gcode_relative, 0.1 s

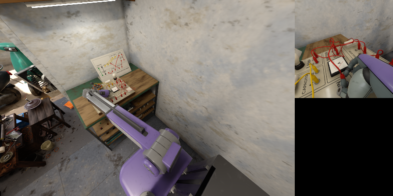R 829 -58 929, 61 -41 -68, -64 -76 -12, 0, tips 18 37 104, 20 57 104, 7 33 70, -8 29 64, -17 31 56. Base. Head -42 50. Camera 14 120 1673, 48 -43 -76, -67 -74 0

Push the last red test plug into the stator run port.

G91 G1 X0.0 Y0.0 Z0.0 A0.0 B0.0 C0.0 S0.1
M100 (thumb) 0.1 1.0 -1.0
M100 (index) 0.2 -1.7 -1.5
